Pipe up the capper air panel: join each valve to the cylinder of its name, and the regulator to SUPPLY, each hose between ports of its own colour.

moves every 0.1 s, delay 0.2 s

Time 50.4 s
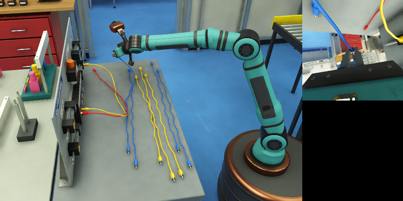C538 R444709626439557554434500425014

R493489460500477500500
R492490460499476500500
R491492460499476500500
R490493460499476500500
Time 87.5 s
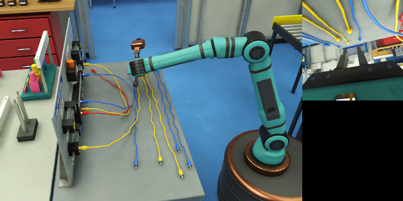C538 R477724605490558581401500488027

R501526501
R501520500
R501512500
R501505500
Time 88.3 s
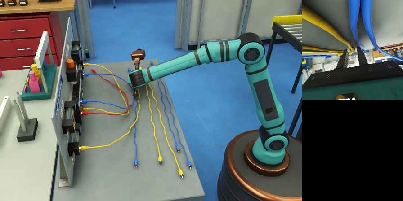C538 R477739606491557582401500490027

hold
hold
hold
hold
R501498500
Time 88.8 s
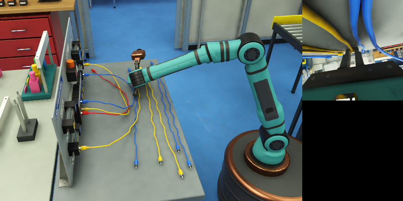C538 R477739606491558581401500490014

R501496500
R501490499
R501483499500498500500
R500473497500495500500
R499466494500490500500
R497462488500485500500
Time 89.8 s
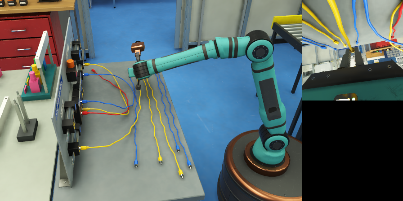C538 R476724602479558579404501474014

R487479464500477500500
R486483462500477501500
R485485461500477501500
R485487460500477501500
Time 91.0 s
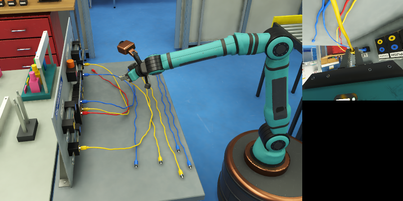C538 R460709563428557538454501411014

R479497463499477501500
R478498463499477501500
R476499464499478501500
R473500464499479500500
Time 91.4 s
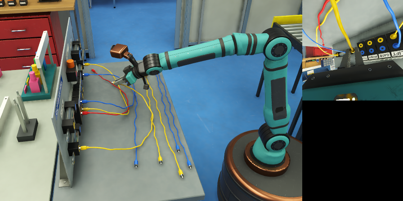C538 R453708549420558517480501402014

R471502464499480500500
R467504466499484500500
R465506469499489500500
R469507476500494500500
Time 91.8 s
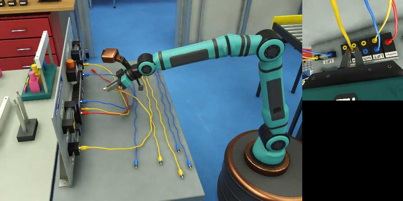C538 R444708536418558496506500400014

R476506484
R487502492500499501500
R494500497
hold
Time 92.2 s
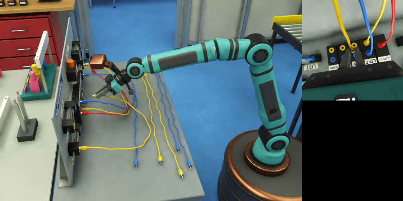C538 R432710527419558488516501401014

hold
hold
R501499501
hold
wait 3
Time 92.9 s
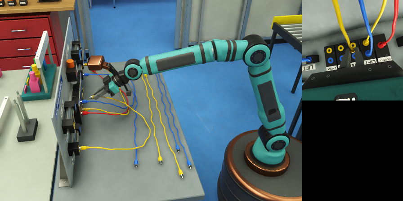C538 R430711526419557487516500401014

hold
R501498501
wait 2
R500500501
R497504501
R491510500
R485516498
R482515497
R483510497
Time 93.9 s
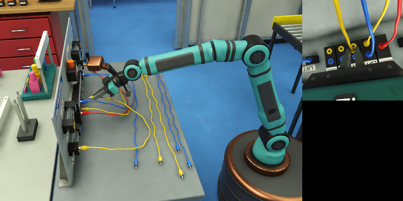C538 R429712526419557487516500401014

R486504498
R488501499
R490499499499500501500
R490499500
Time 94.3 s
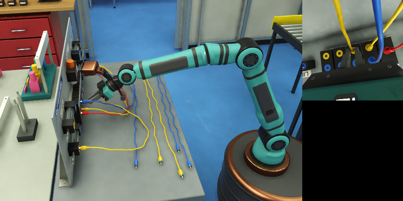C538 R423717525419557487516500401014

R487499499
R485499499500500503500
R485500499
R487500499
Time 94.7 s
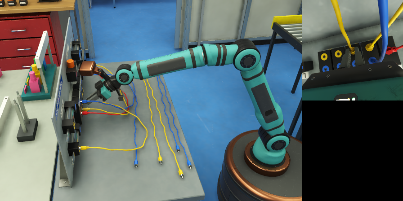C538 R421717524420558487516499401014

hold
hold
R496499500500501503500
R503498501500501502500
R504498501500501501500
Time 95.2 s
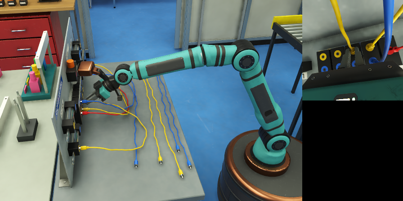C538 R419717524420558486516500401014

hold
hold
R503498501
hold
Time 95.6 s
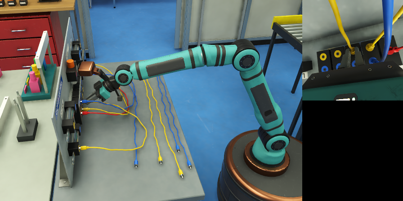C538 R419717524419557487516500401014

R503498502500500500516
hold
hold
hold
hold
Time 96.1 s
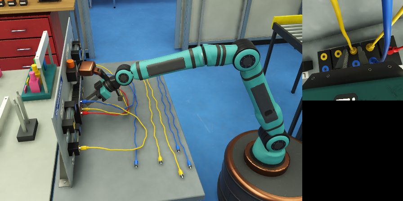C538 R420717525419557487516500401030

R501499500
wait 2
R502498501
R503497501
R508494502
R515491502
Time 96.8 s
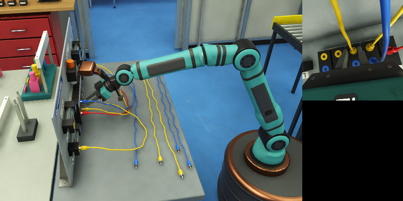C538 R420717524419557487516500401030

R525484502500498500500
R534477500500496500500
R540469495500492500500
R544466489500487500500
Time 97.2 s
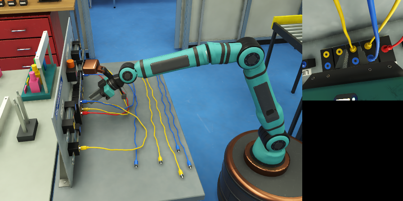C538 R426714525419557486517500401030

R544464481500482500500
R543464474500479500500
R542465467499478500500
R540468462499478499500
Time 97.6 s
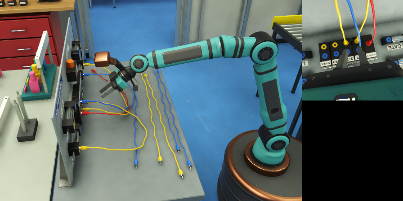C538 R441703521422557474533501405030

R539471458499477499500
R538474455500477500500
R536478452500477500500
R535482450500477500500
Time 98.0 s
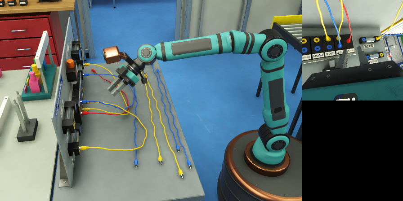C538 R455692507432557454557500418030

R533487448499477499500
R531491446499477499500
R529497444499477499500
R527502443500477500500
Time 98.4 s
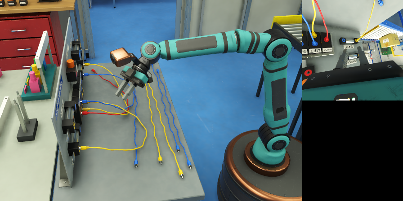C538 R467686489447557437577500436030

R525510443500477500500
R523515444499477500500
R520523446499477499500
R517530449499477499500
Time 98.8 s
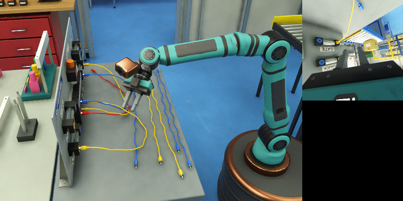C538 R476688470466558426591501459030

R514538455500478499500
R511545462500478500500
R508551474500481499500
R505553486499485499500
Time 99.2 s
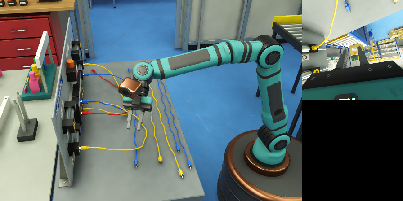C538 R482699452488558419599501485030

R503546498500491499500
R503535504500495500500
R502521506500498500500
R501510504
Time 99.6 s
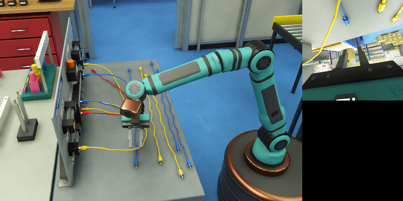C538 R483717447502557418600500502030

R501503503
hold
hold
hold
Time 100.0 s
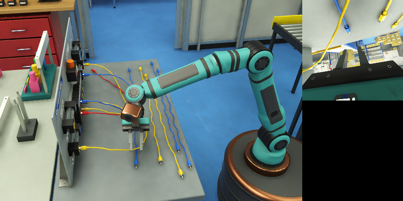C538 R483721448503557418600500504030

hold
R500501499
R500506498500500500497
R500517495
R500527493
R500532496
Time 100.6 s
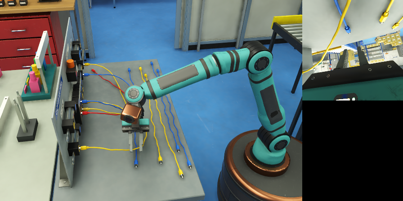C538 R483723448503557418600500503027

R500532501
R501526506
R501519507
R501511505
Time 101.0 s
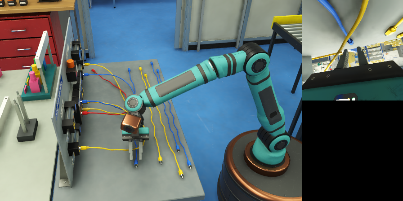C538 R483734446503557418600500503027

R501505503
hold
R501499502
R501498501500500500473
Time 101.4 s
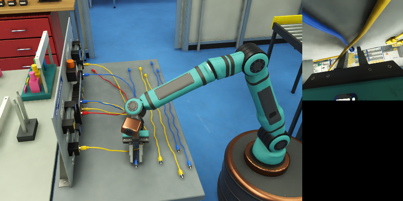C538 R483739448503557418600500503027

hold
R501498501
hold
hold
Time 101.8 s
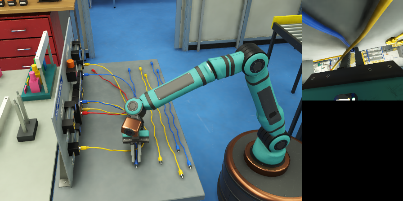C538 R483739448503557418600500503014

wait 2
R501496500
R501490501500501500500
R501483501500502500500
R501474502500506501500
R500468502500510501500
R499465504500515501500
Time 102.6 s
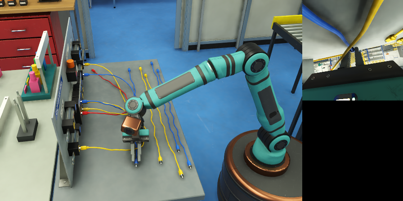C538 R483736448502557418600499502014

R497466506500519500500
R494468508499522500500
R491469510500523500500
R489471513500523501500
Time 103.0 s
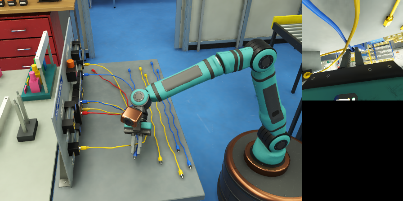C538 R482725449489558419599500487014

R487473515500523501500
R485476517500523501500
R483478518500523501500
R481480519500523501500
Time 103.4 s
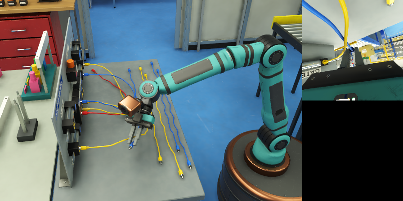C538 R478716453467557425592500460014

R480482519500524501500
R478485519500524500500
R477486519500523500500
R476488519501523500500
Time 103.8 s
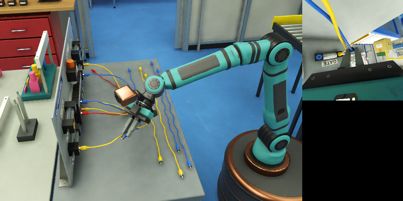C538 R471709459447557437577500436014

R475489519501523501500
R474491518501524501500
R473493516500523501500
R472495514500523500500
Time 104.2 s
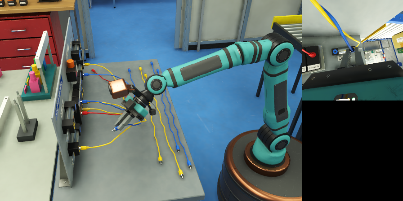C538 R463705466432558454555499417014

R470498513501522500500
R467500511501519501500
R465502508501515501500
R468503505500510501500
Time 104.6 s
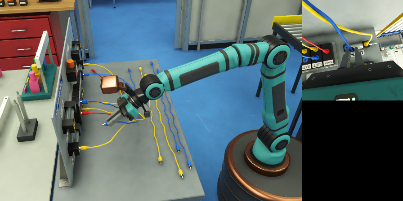C538 R453703471422558475531499405014

R475503503
R485502502
R494500502500501500500
R499498501
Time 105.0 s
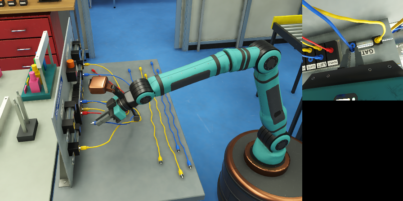C538 R441705473419557486517500401014

hold
hold
hold
hold
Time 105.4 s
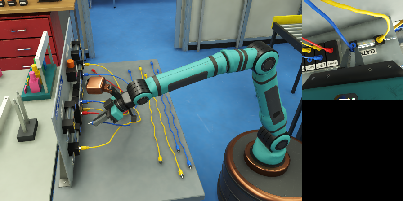C538 R439705473419557487516500401014

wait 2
R499501500
R496504500
R490511499
R485515499
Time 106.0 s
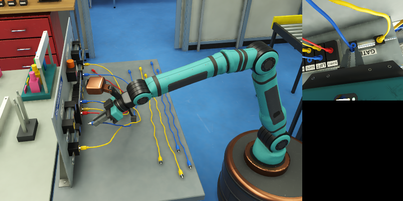C538 R439705473419557487516500401014

R482515498
R483510498
R486504498
R489500499500500501500
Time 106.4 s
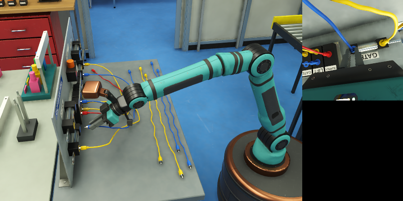C538 R434710472419558487516500401014

R490498499
R490499499500500502500
R487499498
R485500498
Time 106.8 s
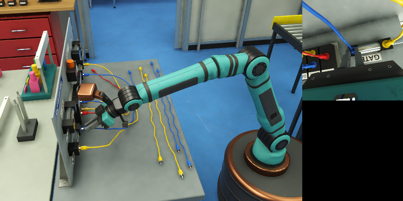C538 R430712471419558487516500401014

R484500498499499503500
R484500498
hold
hold
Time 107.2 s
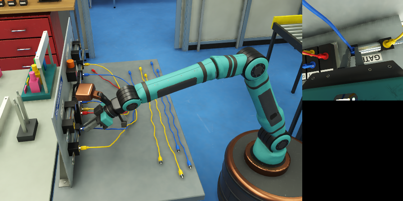C538 R428712471420558488516500401014

R488500499499500504500
R491500499
R498499500500500502500
R503499501500500501500
R504499501
